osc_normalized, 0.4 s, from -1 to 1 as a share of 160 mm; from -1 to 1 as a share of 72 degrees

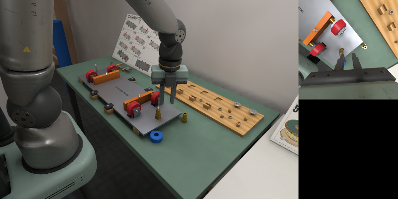R 406 -94 77, 0 0 -100, 81 -59 0, 24. Base. Camera 27 -465 423, 53 65 -55, 78 -62 1

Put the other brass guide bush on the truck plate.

[0.275, -0.169, -0.063, 0.002, 0.002, 0.216, 0.50, 0.000, 0.000, 0.000]
